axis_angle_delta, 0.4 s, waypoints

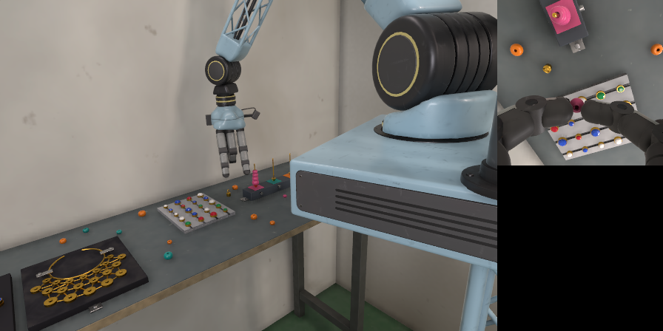R 640 -148 146, 1 0 -100, -78 63 -1, 7, tips 0 -19 158, 30 102 174, 0 11 160, -30 95 176. Base. Camera -55 582 457, 62 -72 -31, -77 -63 -7

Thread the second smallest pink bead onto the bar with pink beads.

position: -2.7 -7.3 0.9; rotation: 0.00 0.00 -1.00 8.1; gripper: 0.0; thumb: 0.0 0.4 -0.2; index: 0.0 0.5 -0.4; middle: 0.0 -0.6 -0.3; ring: 0.0 0.1 0.0
base: 0.0 0.0 0.0
